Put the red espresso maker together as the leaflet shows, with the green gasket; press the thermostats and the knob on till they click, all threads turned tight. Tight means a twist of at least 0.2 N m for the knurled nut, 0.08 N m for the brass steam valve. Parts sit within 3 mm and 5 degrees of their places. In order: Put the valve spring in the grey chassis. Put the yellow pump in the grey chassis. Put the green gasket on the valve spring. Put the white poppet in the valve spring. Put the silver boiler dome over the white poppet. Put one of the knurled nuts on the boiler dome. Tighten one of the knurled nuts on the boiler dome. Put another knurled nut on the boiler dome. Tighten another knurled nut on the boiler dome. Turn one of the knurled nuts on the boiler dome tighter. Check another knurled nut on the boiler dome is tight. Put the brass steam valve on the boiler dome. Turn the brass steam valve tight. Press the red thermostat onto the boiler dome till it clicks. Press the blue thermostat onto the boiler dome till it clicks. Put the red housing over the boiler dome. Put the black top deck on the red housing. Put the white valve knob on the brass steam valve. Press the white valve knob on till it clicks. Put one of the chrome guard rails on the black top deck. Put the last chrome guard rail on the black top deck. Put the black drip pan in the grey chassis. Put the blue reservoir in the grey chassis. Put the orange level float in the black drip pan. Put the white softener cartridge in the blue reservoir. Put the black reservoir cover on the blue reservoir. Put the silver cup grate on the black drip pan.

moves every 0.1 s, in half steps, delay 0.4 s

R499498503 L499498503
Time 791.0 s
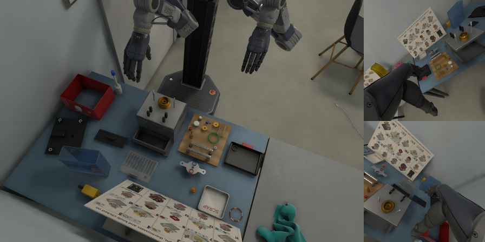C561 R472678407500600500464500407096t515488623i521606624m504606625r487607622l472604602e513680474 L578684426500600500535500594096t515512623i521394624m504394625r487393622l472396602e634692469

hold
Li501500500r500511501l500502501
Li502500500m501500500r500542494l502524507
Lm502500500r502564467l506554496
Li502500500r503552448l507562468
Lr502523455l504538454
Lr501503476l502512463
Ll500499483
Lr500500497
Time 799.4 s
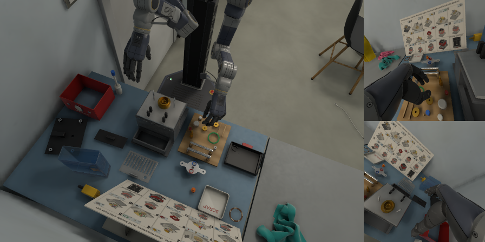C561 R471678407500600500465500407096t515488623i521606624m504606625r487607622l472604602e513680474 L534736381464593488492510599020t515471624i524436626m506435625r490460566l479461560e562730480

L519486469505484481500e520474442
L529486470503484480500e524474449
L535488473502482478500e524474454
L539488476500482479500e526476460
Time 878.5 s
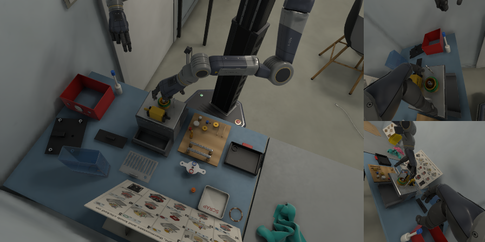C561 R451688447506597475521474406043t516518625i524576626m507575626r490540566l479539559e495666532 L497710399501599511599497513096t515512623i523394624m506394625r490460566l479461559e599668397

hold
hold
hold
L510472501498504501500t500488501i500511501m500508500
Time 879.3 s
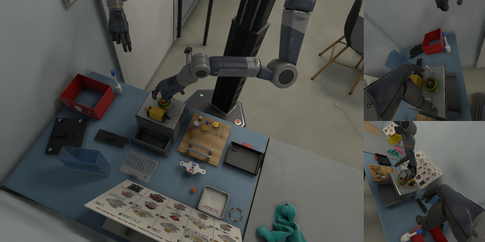C561 R451688447506597475521474406043t516518625i524576626m507575626r490540566l479539559e495666532 L497707399501599511599498511096t515510624i523397625m506395625r490460566l479461559e600666394

L607488499496526505500t500486500i500511500m500512500
L604506501498526504500t500488500i500512500m500512500e589500544
L592528500497526502500t500490500i500512500m500512500e584488535
L567562501497524502500t500491500i500511500m500512500e565488525
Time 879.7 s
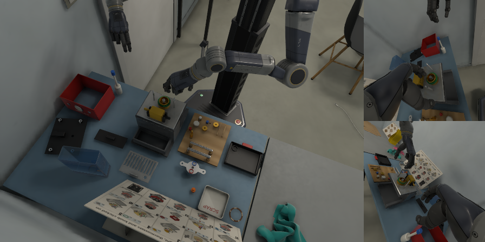C561 R451688447506596474521474406043t516518625i524576626m507575626r490540566l479539559e495666532 L516698398499600507600502495057t515488624i524418625m506414625r490460566l479461559e615668397

L539592501498524504500t500493500i500505500m500510500e540490514
L521604500496526505500t500497500i500503500m500505500e516496505
L512606500496524505500i500502500m500501500e498500501
L505606502498516504500t500495499i499504499m500502499r500499499l500500499e487508505
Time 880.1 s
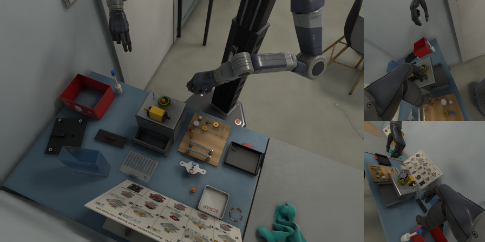C561 R451688447506597475521474406043t516518625i524576626m507575626r490540566l479539559e495666532 L533707399496600504597505477031t515476625i524432626m506429625r490460566l479461559e633667407

L504602502499510503500t500498500i500501500m500501500r500499500l501500500e476514511
L502594503t500499500l500500501
L501584502t500502500r500500501l500500501
L503560501t500501500i500499500
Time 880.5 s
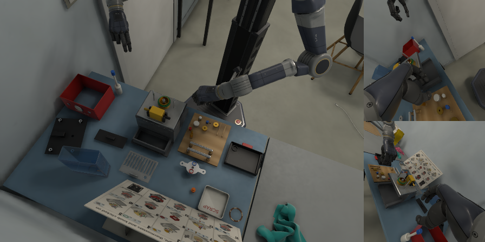C561 R451688446506597475521474406043t516518625i524576626m507575626r490540566l479539559e495666532 L535731398494600503592507462023t515472624i523435625m506433625r490460565l479461559e633667408

L503532501
L503512501
hold
hold
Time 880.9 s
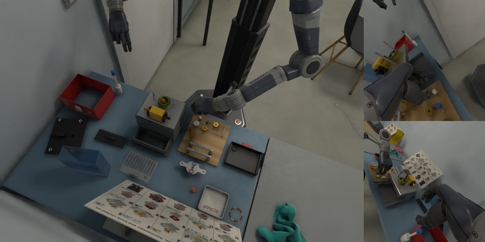C561 R451688447506597475521474406043t516518625i524576626m507575626r490540566l479539559e495666532 L535747399493600503592507461024t515473624i524434625m506433625r490460566l479461560e628670411

hold
hold
L503518498
L506536499
L504538500
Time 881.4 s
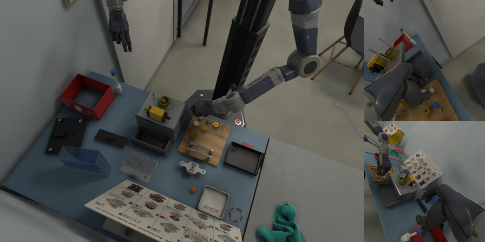C561 R451688447506597475521474406043t516518625i524576626m507575626r490540566l479539559e495666532 L535748399493600503592507461024t515473624i524434625m506433625r490460566l479461560e627671411

L503530501
L503518501
hold
hold
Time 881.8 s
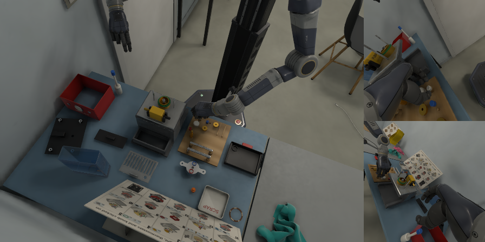C561 R451688447506597475521474406043t516518625i524576626m507575626r490540566l479539559e495666532 L535754398493600503592507461024t515473624i524434625m506433625r490460566l479461560e624672412

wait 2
Lt500495500i500505500m500505500
hold
Li500505500m500505500
Lt500496500i500505500m500505500
